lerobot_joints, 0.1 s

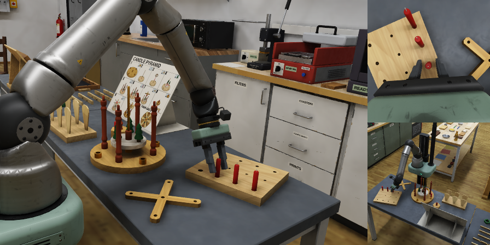R joints -11 43 -3 101 -33 46 124, 565 -16 58, 0 -42 -91, -100 0 0, 36. Torso joints 502. Base. Camera -87 -685 494, 58 75 -31, 80 -60 5
{"j1.pos": -10.6, "j2.pos": 42.6, "j3.pos": -2.8, "j4.pos": 100.7, "j5.pos": -32.8, "j6.pos": 45.5, "j7.pos": 123.6, "grip.pos": 32, "t1.pos": 501.6, "forward.pos": 0.0, "left.pos": 0.0, "turn_left.pos": 0.0}

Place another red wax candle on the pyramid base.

{"j1.pos": -10.7, "j2.pos": 42.7, "j3.pos": -2.8, "j4.pos": 100.7, "j5.pos": -32.8, "j6.pos": 45.6, "j7.pos": 123.7, "grip.pos": 0, "t1.pos": 501.6, "forward.pos": 0.0, "left.pos": 0.0, "turn_left.pos": 0.0}
